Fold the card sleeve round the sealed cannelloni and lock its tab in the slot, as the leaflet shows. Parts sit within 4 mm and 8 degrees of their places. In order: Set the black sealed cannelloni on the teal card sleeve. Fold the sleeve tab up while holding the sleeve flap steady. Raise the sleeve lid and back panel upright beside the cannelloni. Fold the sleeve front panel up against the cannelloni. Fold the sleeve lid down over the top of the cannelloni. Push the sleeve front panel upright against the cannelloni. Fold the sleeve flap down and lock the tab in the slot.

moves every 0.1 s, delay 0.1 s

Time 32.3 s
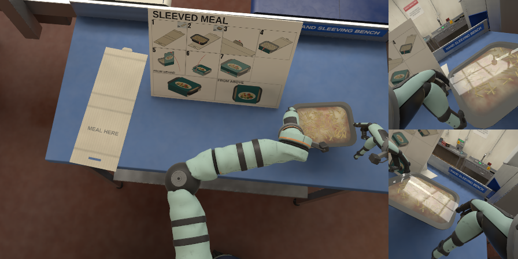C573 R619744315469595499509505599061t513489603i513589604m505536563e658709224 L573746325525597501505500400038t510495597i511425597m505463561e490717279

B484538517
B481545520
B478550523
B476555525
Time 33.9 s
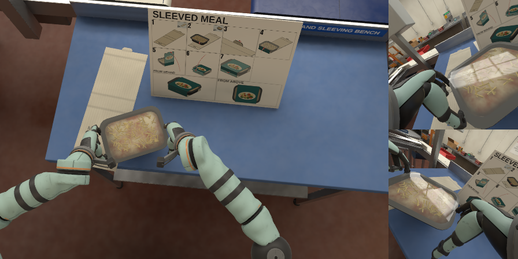C573 R479744313471595490482505598061t513489603i513588604m505536563e544709236 L432746311525596508532500405038t510495597i511425597m505463561e367717245

Ri505504498 B496510504
B500504500
Ri505503498 B504506498
Ri505503498 B508513496
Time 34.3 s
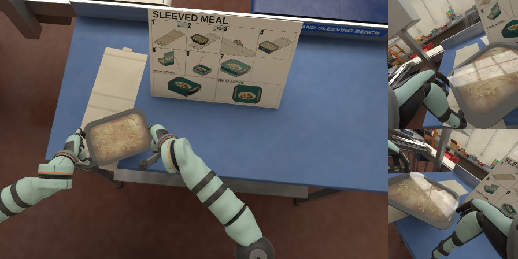C573 R471744312471595490480505598061t513489603i513590603m505536563e536709236 L424746309525597509534500406038t510495597i511425597m505463561e360717242

Ri505503498 B512521494
Ri505504498 B517528492
B521534490
B524540488
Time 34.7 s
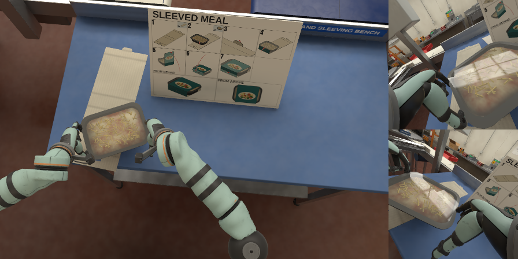C573 R466744317471595490482504598062t513489603i513590603m505536563e529709241 L420746315524597508532500405038t510495597i511425597m505463561e353717250

B527545487
B530550485
B532554484
Ri505502499 B534556484
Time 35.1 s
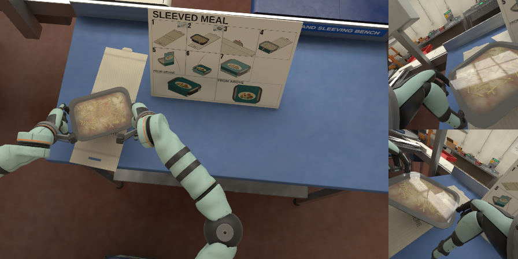C573 R455744330470595491486504599062t513489603i513591603m505536563e515709251 L409746330525597507528500404038t511495597i511425597m505463561e339717267

Ri505502499 B535558484
Ri505502499 B536560483
Ri505502499 B536560482
Ri505503498 B536559483
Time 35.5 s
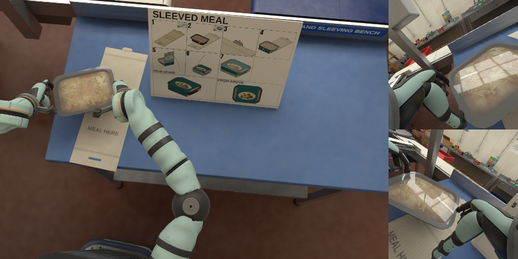C573 R440744348470595493491505599062t513489603i513591603m505536563e496709265 L394746350525597506523500403038t511495597i511425597m505463561e322717290

Ri505503498 B535558484
Ri505503498 B533555484
B531552485
Ri505502499 B529548486
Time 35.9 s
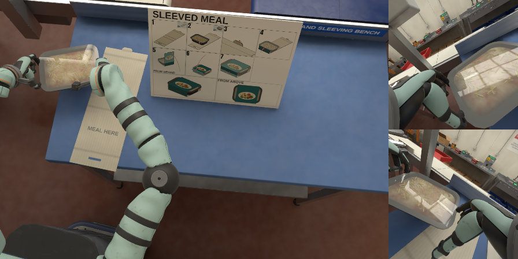C573 R426744366470595494496505600062t513489603i513591603m505536563e479709280 L380746370526597505518500402038t511495597i511425597m505463561e306717314

Ri504502499 B526543487
Ri504502499 B522537489
B518531491
Ri505503498 B514525493
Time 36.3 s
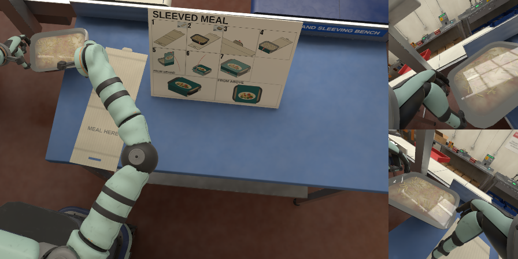C573 R417744380470595495500505600062t513489603i513590603m505536563e466709292 L371746386526597504514500401038t511495597i511425597m505463561e294717333

Ri505503498 B510518495
B506510497
hold
hold
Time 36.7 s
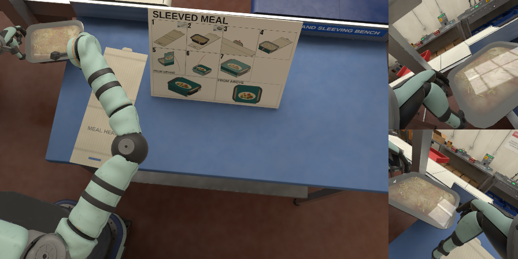C573 R413744386470595496502505600062t513489603i513591603m505536563e461709297 L367746393526596503513500401038t511495597i511425597m505463561e290717341

hold
hold
Ri505502499
Ri505502499
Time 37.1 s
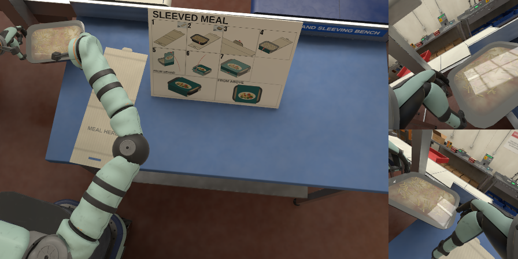C573 R414744386469595496502504600062t513489603i513591603m505536563e461709298 L368746392526597503513500401038t511495597i511425597m505463561e290717341

Ri505502499
Ri505503498
Ri505503498
hold
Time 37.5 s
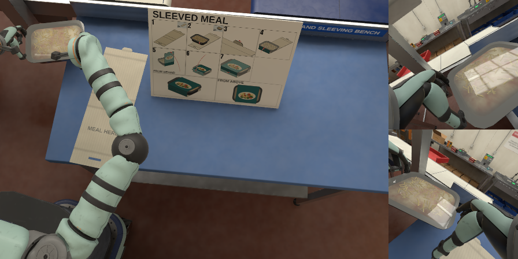C573 R413744386469595496502505600062t513489603i513590603m505536563e461709298 L367746393526597503513500401038t511495597i511425597m505463561e290717341

R500497493 L504497494500501500500
R507498479501501500500 L511497482500503500500
R514498465501503500500 L518497471500505500500
R517498458500504501500i505502499 L521497466500505500500
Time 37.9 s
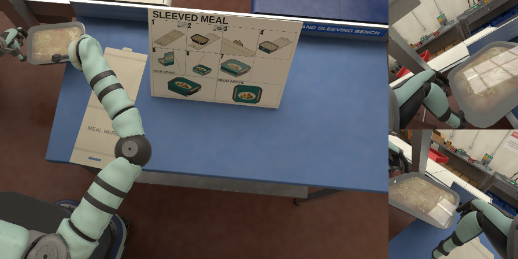C573 R415744382470595497503504600062t513489603i513591603m505536563e465708295 L369746390526597503511500401038t511495597i511425597m505463561e290717341

R517498458500503501500i505502499 L522497466500505500500
R516498460500503500500i505502499 L522498468500506500500
R516499461499503500500i505503498 L521499468500506500500
R515499460499503500500i505503498 L520499468500505500500
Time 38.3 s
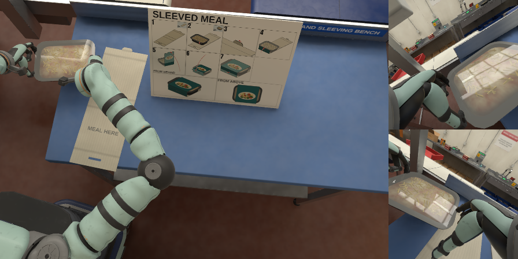C573 R423744365469595500511503599062t513489603i513590603m505536563e479707282 L378746376526597501504500400038t511495597i511425597m505463561e293716342

R515498460499503500500i505503498 L521498467500505500500
R516499460499503500500 L521498467500506500500
R516499460500504500500 L521498467499506500500
R515498460500504500500i504502499 L521499467499505500500
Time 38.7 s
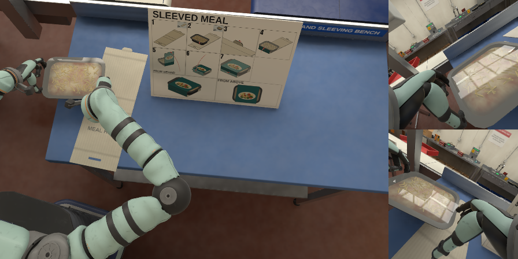C573 R430745349469595502518504598062t513489603i513591603m505536563e488705267 L386747363526597500496501400038t511495597i511425597m505463561e299715343

R515499461499503500500i504502499 L521498467500505500500
R515499462499503500500i504502499 L520499468500506500500
R514499463500503500500i504502499 L519499469500506499500
R512500465500503500500i504503498 L518499471500505499500
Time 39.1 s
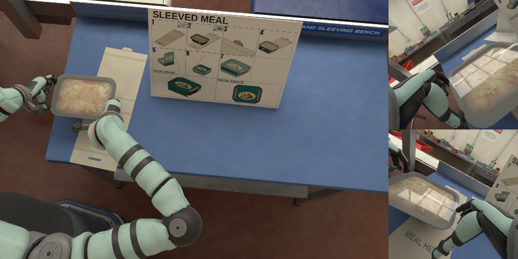C573 R438746332469595504525504597062t513489603i513590603m505536563e494702250 L395747349525597498489501401038t511495597i511425597m505463561e308713344

R510500469500502500500 L516500474500504500500
R509501474499501500500 L514501478500504500500
R507502478499501500500 L512502481
R505503482500501500500i505503499 L509503484499503500500
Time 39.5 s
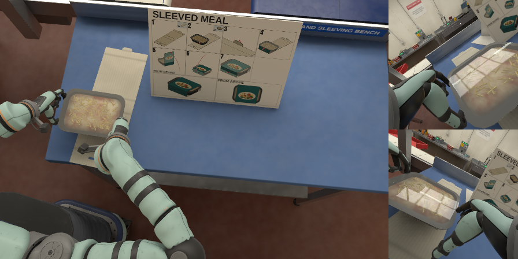C573 R444747319469595506531504595062t513489603i512591603m505536563e495699234 L402749338526597496483501401038t511495597i511425597m505463561e316711343

R504503484500501500500 L508503486
R504503485 L507503487500502500500e511507499
R503503487500500499500 L506502488500502499500
R500501492 L504501492
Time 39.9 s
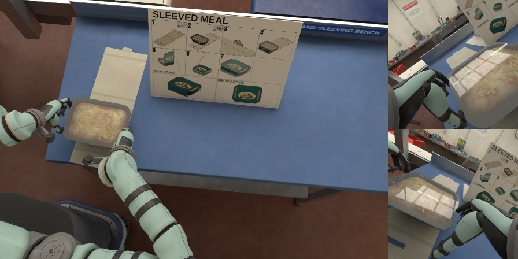C573 R447749312469595506534505594062t513489603i512591603m505536563e494697225 L405751333525597495480500402038t511495597i511425597m505463561e322712343

L501499497500501500500
Ri506503499
hold
R497499500 L500499498
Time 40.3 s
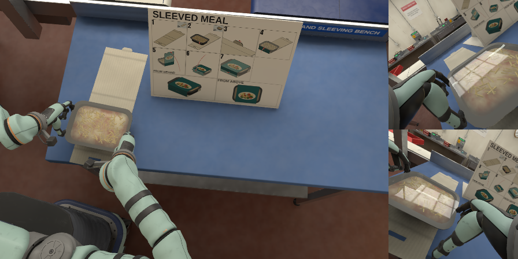C573 R447750310470595506535505594062t513489603i512591603m505536563e493696223 L406752331525597494479500402038t511495597i511425597m505463561e323713343

R498503500501499500500 L500503499
R498507501i506502499 L500507500
R497507501i505502499 L500507500
R497505501i505502499 L500505500
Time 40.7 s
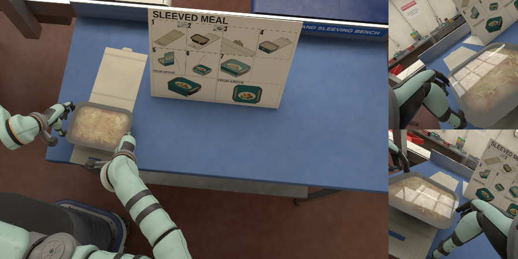C573 R448752310470595507535505594062t513489603i513591603m505536563e494697223 L406754331525597494479500402038t511495597i511425597m505463561e323715343

R497502500i505502499 L500503499500501500500
R497500500i505503499 L500501499
R497500499
hold
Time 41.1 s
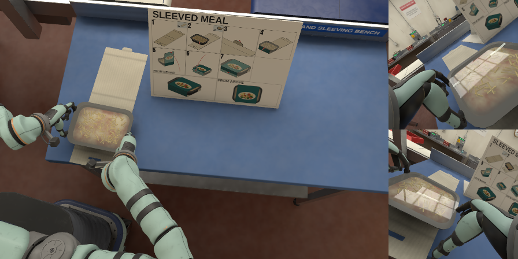C573 R447754310470595507535504594062t513489603i513591603m505536563e494698224 L406756332525597494479500402038t511495597i511425597m505463561e322717343

R498499500500499500500i505502499
R498498500i505502499
Ri504502499
Ri504502499 Lm500500499
R499499499 L499498499t502501501i502501501m500500499
R500499499i504502499 L497498499t502502501i502499502m500500501
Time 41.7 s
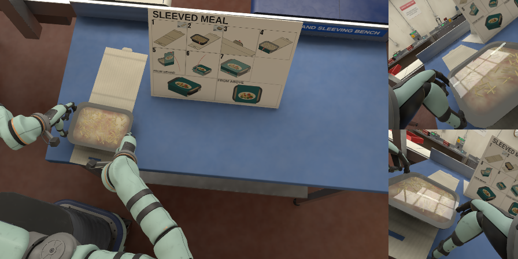C573 R448755310470595507535504594062t513489603i513591603m505536563e494698224 L406757332525597494479500402038t511495596i511425597m505463561e322717343

R501498499 L496497499
R501498499 L496497499t501502501
R502498499i502502498 L496498499i501500501
R503497498 L495497500t501501501
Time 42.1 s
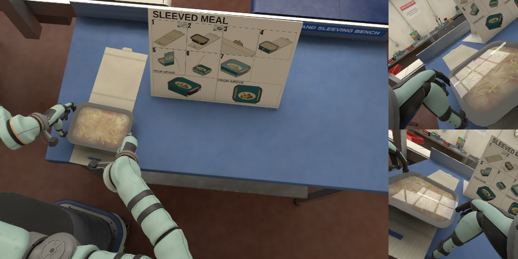C573 R448755310469595507534504594062t513489603i516590604m505536563e494697223 L405756332525597494479500402041t512497598i513424599m505463562e321717343

R505494498i501503498 L492493501
R507488498i497501499 L491487501
R504479498i496500500 L493480500
R501474498 L497474499
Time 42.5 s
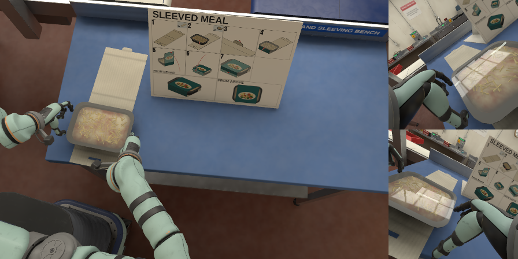C573 R451752310469595507534504594061t513489603i516589604m505536563e493696220 L403754333525597494479500402042t513498599i513424599m505463562e319715343

R500472499 L498472499
R499475499 L498475499
R498485499 L499486499
L499495500
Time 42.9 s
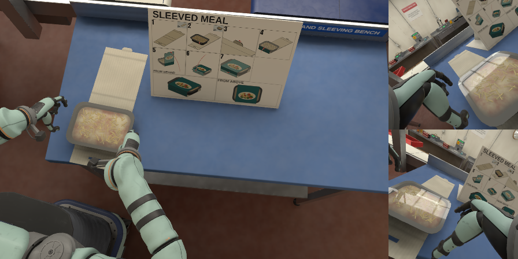C573 R452742309470595507534504594061t513489603i513589604m505536563e492694218 L402743332525597494478500402041t513498599i513424599m505463562e318707343

R499498500
hold
hold
hold
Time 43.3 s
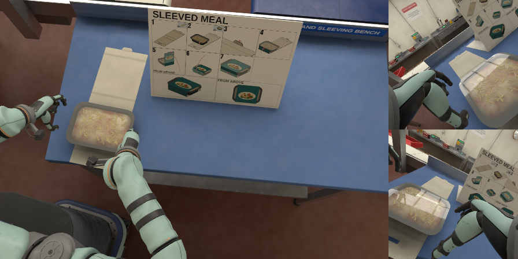C573 R452741309470595507534504594061t513489603i513589604m505536563e491694218 L402742333525597494478500402041t513498599i513424599m505463562e318706343

L498498498
R498498499
L498498499
hold
hold
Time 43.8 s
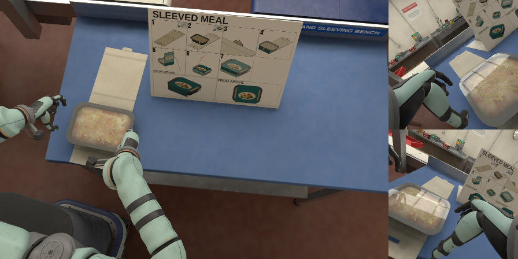C573 R452741309470595507534504594061t513489603i513589604m505536563e491694218 L402742332525597494479500402041t513498599i513424599m505463562e318706343

R498513500
R498527500500499500500
R498532500
R498529500
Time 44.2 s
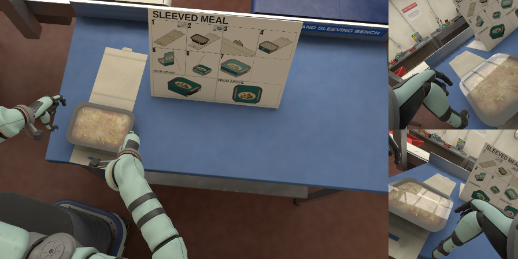C573 R451749310469595506533505594061t513489603i513589604m505536563e492695219 L402742332525597494478500402041t513498599i513424599m505463562e318706343

R496517500
R495504500
R495498500
R495498500
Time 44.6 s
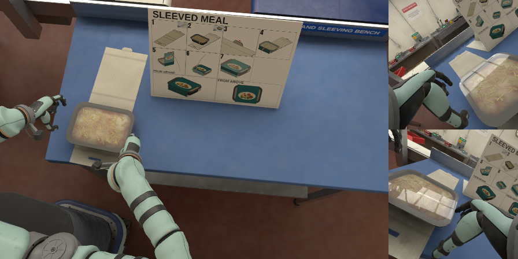C573 R450755310469595506533504594061t513489603i513589604m505536563e493697222 L402742332525597494478500402041t513498599i513424599m505463562e318706343

R495498500
R495498500
hold
hold
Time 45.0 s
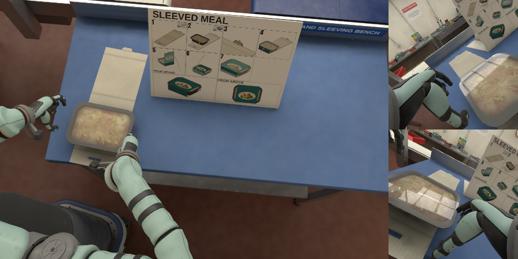C573 R449755310469595506533504594061t513489603i512589604m505536563e494698223 L402742332525597494478500402041t513498599i513424599m505463562e318706343

hold
R497499500i501499500
hold
R497498500
R496498499
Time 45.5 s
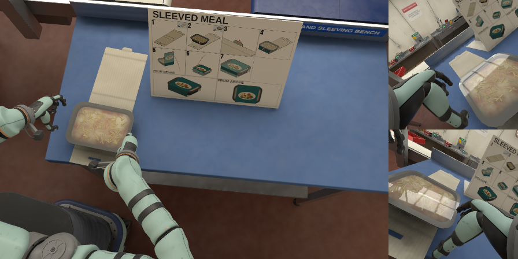C573 R448755311469595506533504594061t513489603i512589604m505536563e494698224 L402742332525597494478500402041t513498599i513424599m505463562e318706343

hold
hold
Ri502500500
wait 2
Ri501499500
Ri501497501
Ri501496501
Ri501495502
Ri501494502
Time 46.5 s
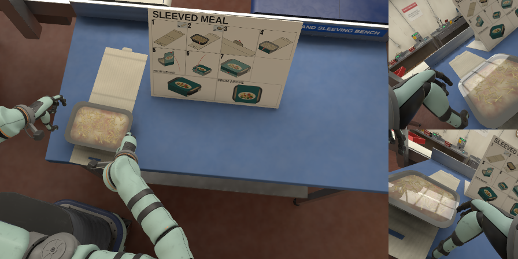C573 R448755311469595506533505594060t513489603i513587604m505536563e494698224 L402742332525597494478500402041t513498599i513424599m505463562e318706343

Ri500493502
Ri500494502
Ri500495501
hold
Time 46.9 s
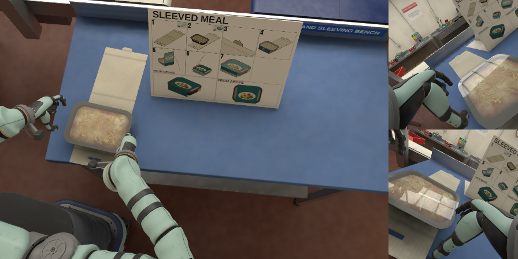C573 R448755311469595506533504594057t513489603i513581606m505536563e494698224 L402742332525597494478500402041t513498599i513424599m505463562e318706343

hold
hold
hold
hold
hold
Ri501500500
hold
hold
Ri500501500
Ri499500500
hold
Ri500499500
hold
Ri501500500
hold
hold
hold
hold
hold
hold
hold
Ri500499500
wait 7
Ri501499501
hold
hold
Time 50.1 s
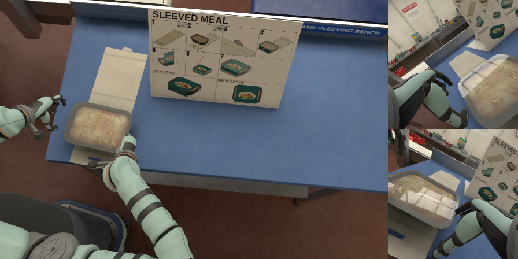C573 R448755311469595506533504594056t513489603i513579606m505536563e494698224 L402742332525597494478500402041t513498599i513424599m505463562e318706343

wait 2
Ri500500499
Ri500501499
Ri500502499
hold
Ri500501500
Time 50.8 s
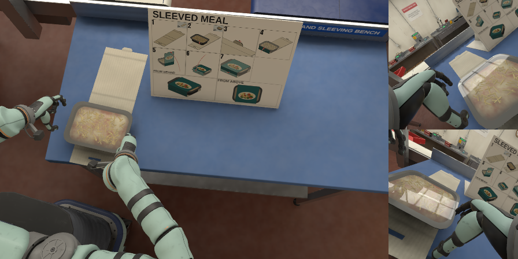C573 R448755311469595506533504594057t513489603i513580606m505536563e494698224 L402742332525597494478500402041t513498599i513424599m505463562e318706343

R499498500
Ri500499500
hold
hold
Ri501499501
Ri501498501
hold
Ri500499500
hold
hold
hold
Ri500501500
hold
hold
hold
hold
hold
hold
Ri501500500
hold
hold
Ri500501500
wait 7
Ri500501500
hold
hold
Ri500501499
hold
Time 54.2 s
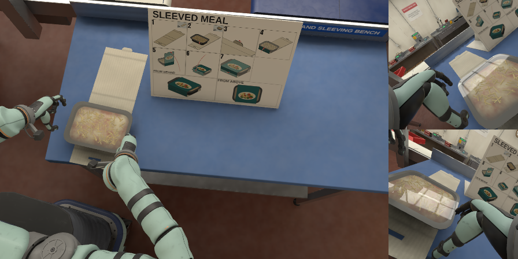C573 R448755311469595506533504594057t513489603i513581606m505536563e494698224 L402742332525597494478500402041t513498599i513424599m505463562e318706343

hold
hold
R500498499i500506499 L499513499e501515502
R502498498i500507499 L499527498500499500500e503525503
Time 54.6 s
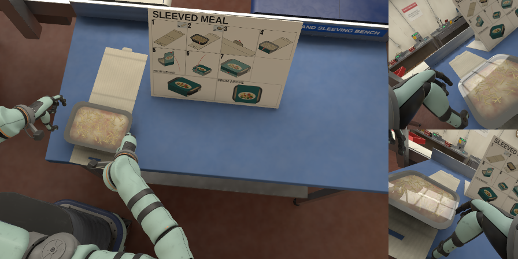C573 R448755311469595506533504594057t513490603i513582605m505536563e494698224 L402742332525597494478500402041t513498599i513424599m505463562e318706343

R501499499 L499532498
L500529498501499499500
L501517498
L502505498
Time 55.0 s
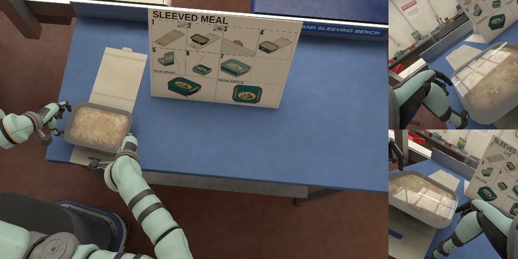C573 R448755311469595506533504594061t513490603i513589604m505536563e494698224 L402755332526597495480500402041t513498599i513424599m505463562e319716343

L503499498
L502498499
L502498500i499500500
L502498500t500500499
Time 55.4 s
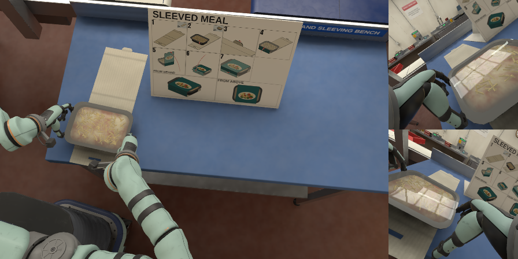C573 R448755310469595506533504594061t513490603i513589604m505536563e494698224 L404757332526596495480501402042t512498599i513424599m505463562e320717343

Lt500499499
Lt501499499
hold
Lt502500500i500500499
R499498499
R501498499 L497499499
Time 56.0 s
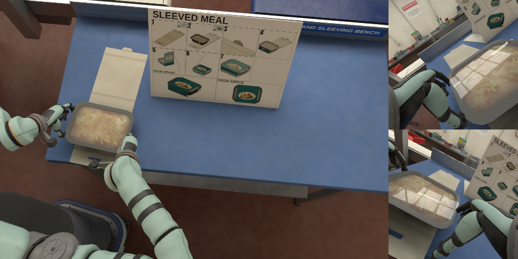C573 R448755310469595506533504594061t513490603i513589604m505536563e494698224 L404757332526596495480501402041t512497598i512424599m505463562e321717343

R502498499 L496498500
R505495498 L493494500t502500501i500500501
R506489498 L491490500t500500501
R504481498 L493481500
